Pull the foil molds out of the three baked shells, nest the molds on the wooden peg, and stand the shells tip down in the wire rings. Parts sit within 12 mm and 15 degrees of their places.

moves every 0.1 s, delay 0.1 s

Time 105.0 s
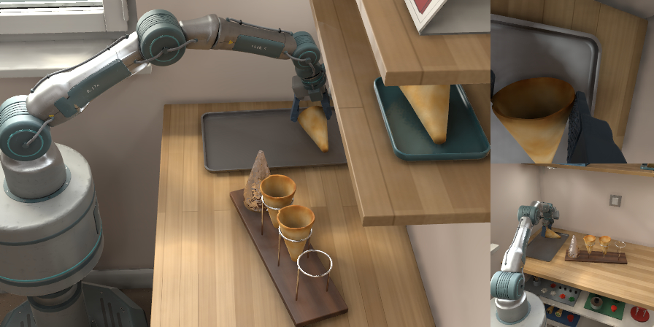C540 R561806661531594515595470489080e451719627

hold
hold
hold
R499499500500500500505
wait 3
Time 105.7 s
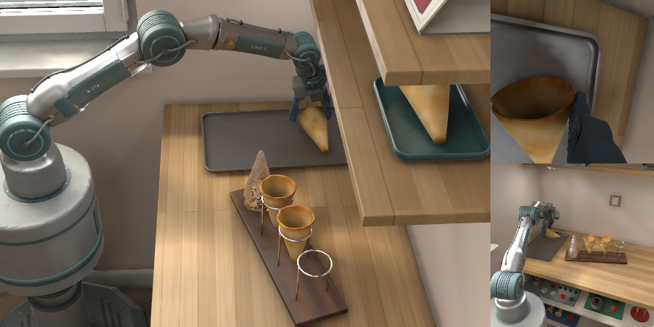C540 R561807661531594515595470489085e452719627

hold
R499499500
hold
hold
hold
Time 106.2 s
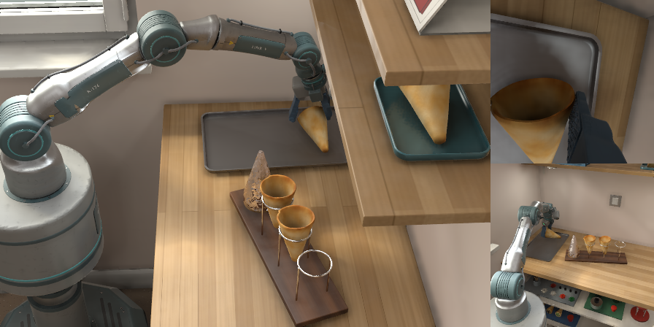C540 R561807661531594515595470489086e452719627

R499499499500500499497
hold
hold
hold
hold
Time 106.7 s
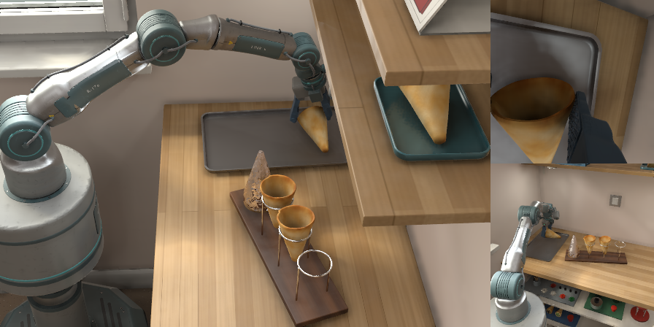C540 R561807661532594515595469489083e452719627

hold
hold
hold
R498498500500500500497
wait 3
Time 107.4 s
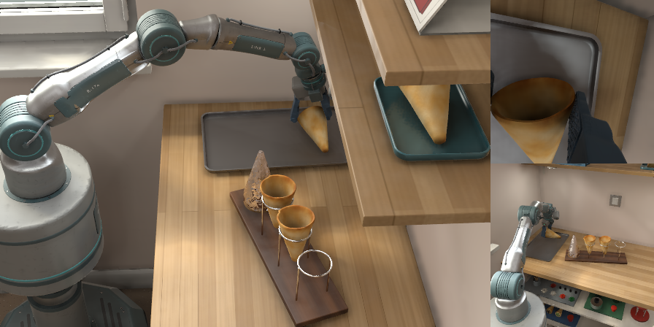C540 R561807661532594515595469489081e451718627

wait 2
R499496500502500500500
R499494500504500501500
R499490500509500502500
R498488500513500504500
R498484501517500505500
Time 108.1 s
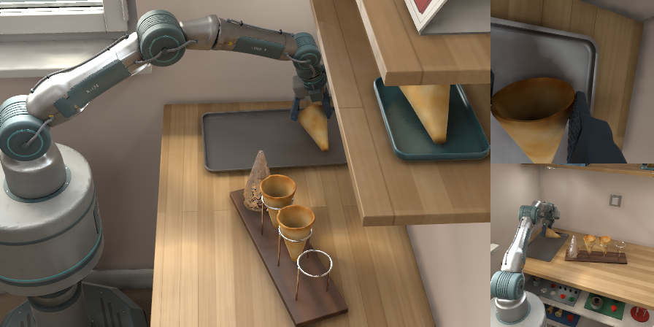C540 R561805661531593520595472487081e452718625

R498482502520499505500
R498481503522499505500
R497481503524500506500
R497480505527500507500
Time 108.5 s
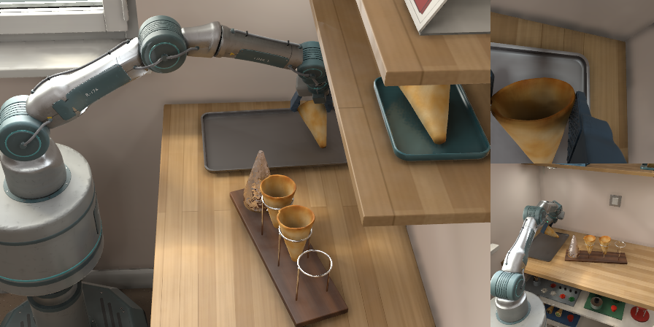C540 R561799662524586545597483481081e453718618

R497479506530499507500
R497478505531500507500
R496476501530501506500
R494470489525502505500
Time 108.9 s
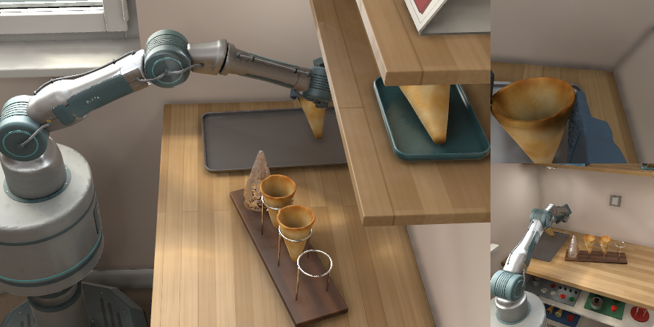C540 R560791664517564575597501477081e457723609

R493465476519504504500
R492460461513506503500
R492459452508508503500
R494461445504510502500
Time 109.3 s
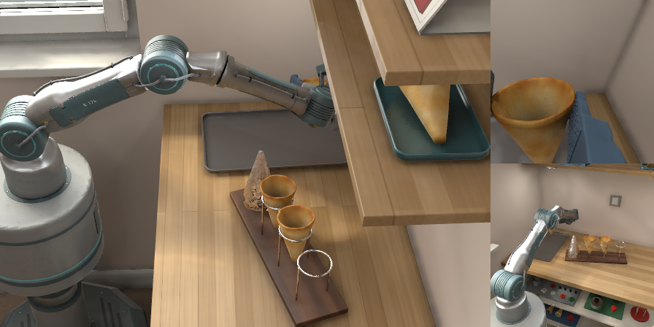C540 R558778655519541589595514473081e455719600

R496465442503511501500
R497468439503511500500
R499471438503512499500
R500472437503512498500
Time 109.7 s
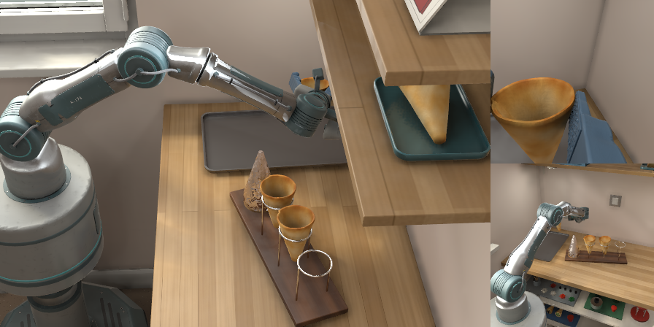C540 R557763631532536588590518460081e447708589

R500474436503512498500
R500476435502512497500
R501477435502512497500
R500478434502512497500
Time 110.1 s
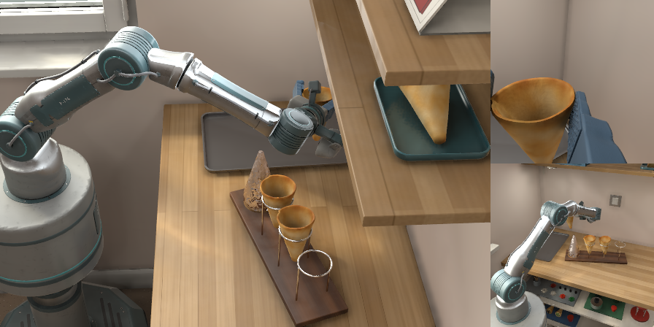C540 R557753604548531582582517445081e439702579

R500479433502512496500
R499480433501512496500
R498483433501512496500
R497485433501512496500
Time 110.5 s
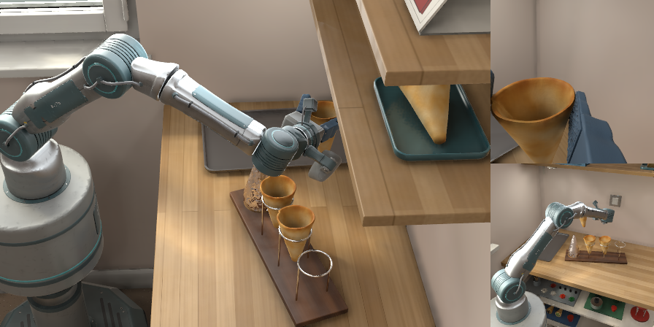C540 R558745576563527573572515433081e434701569

R495486432501511496500
R493489432502511496500
R492493432502511497500
R490500433503511498500
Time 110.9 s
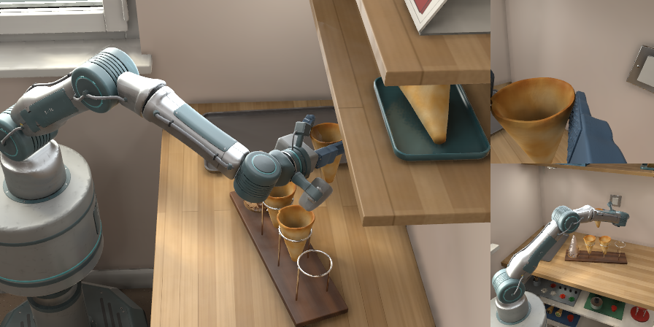C540 R556740547575522563562513422081e430703558

R488507435503510499500
R486518439505509500500
R485525445506507501500
R486534455506505502500
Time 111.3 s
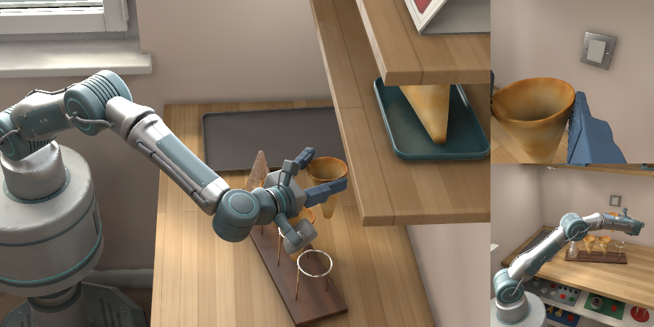C540 R552743519583518553550516415081e428709547

R488538465505504502500
R492540476
R494538484501501501500
R497534492
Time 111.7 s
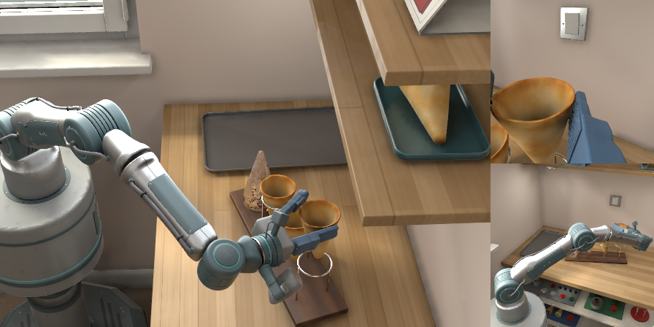C540 R547759503585517549545523414081e428720538

R498527497
R498515500
R498504500
hold
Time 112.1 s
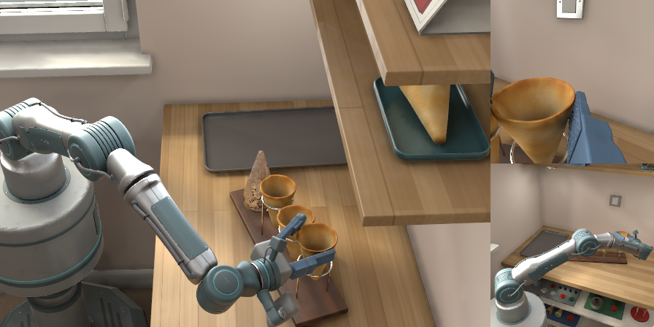C540 R547771501585517549545524414081e429726535

hold
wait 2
R499498502
hold
R498497502
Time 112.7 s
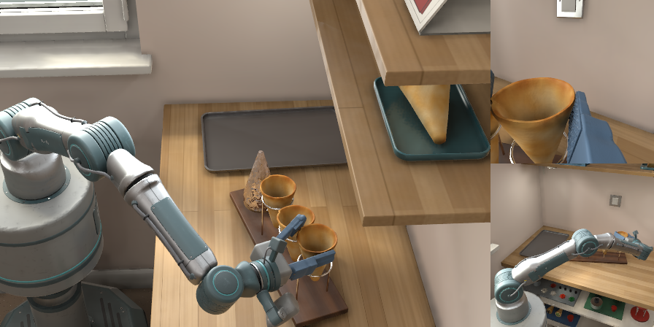C540 R547771501585517549545524414081e429727535

hold
hold
hold
R498510501
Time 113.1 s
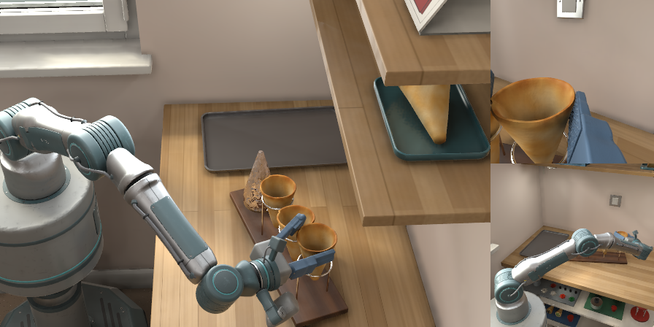C540 R546771501585517549545524414081e429726535

R498520501
R499521501
R499513501
R498505502
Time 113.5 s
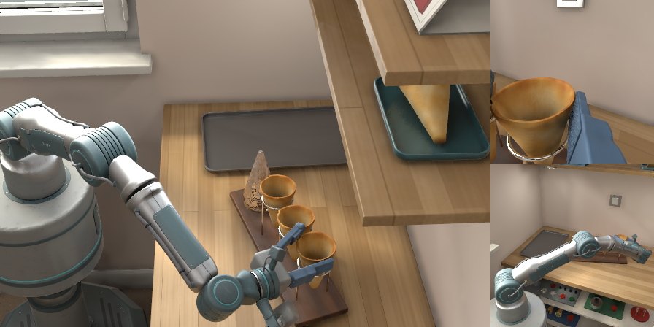C540 R546778501585517549545524414081e430729534

hold
hold
hold
R499498501500500500509
hold
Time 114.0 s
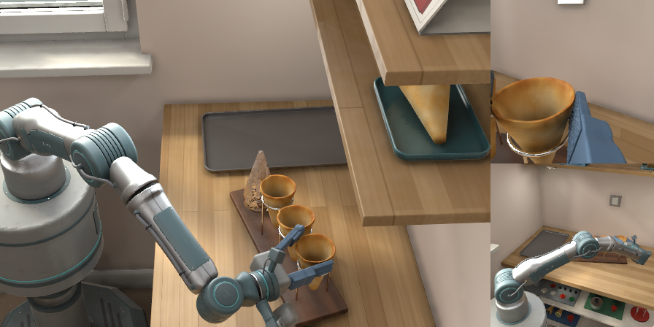C540 R546779501585517549545524414081e430730534

hold
hold
R498499501
hold
hold
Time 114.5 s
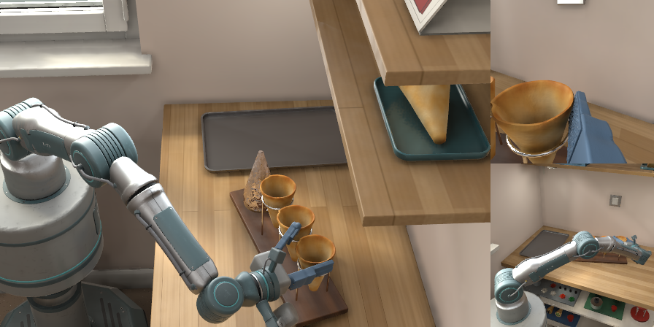C540 R546779501585517549545524414090e430730534

hold
R498495497
R497491493
R495482489
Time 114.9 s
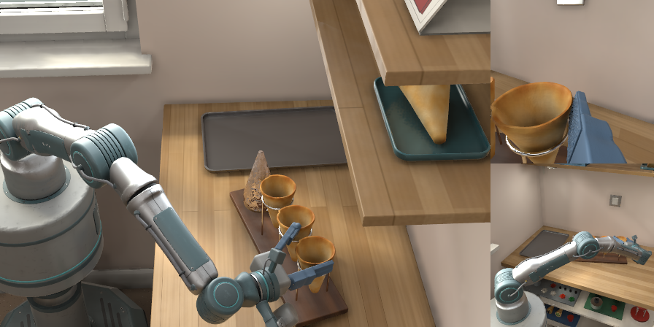C540 R546779500585517549545524414090e430730533

R492473487
R486464485
R481461484
R476460483
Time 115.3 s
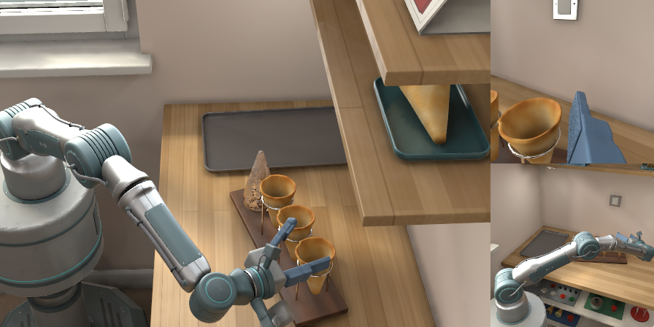C540 R543768494585517549545524414090e428729532

R474463485
R477470489
R482479493
R490488496
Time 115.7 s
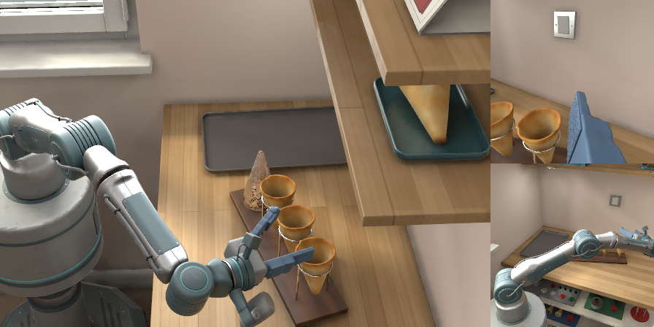C540 R533754488585517549545524414090e421722531

hold
hold
R499499502
hold
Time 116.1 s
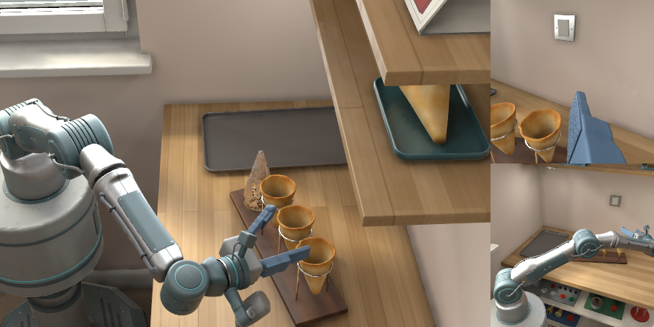C540 R532753487585517549545524414090e420721530

hold
hold
hold
hold
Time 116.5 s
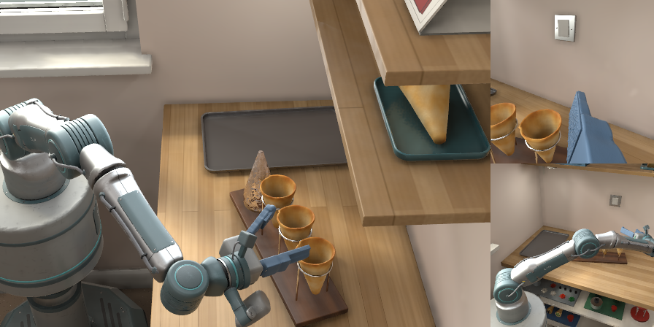C540 R532753487585517549545524414090e420721530

hold
hold
hold
hold
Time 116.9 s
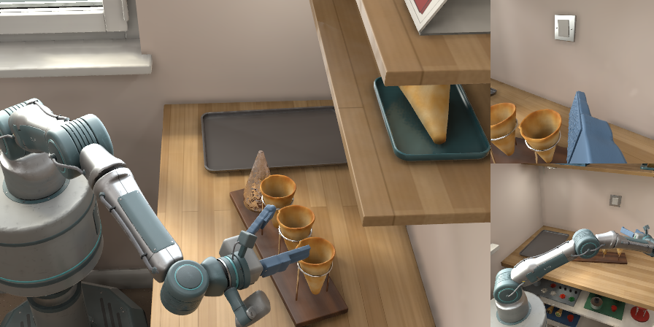C540 R532753487585517549545524414090e420721530

done
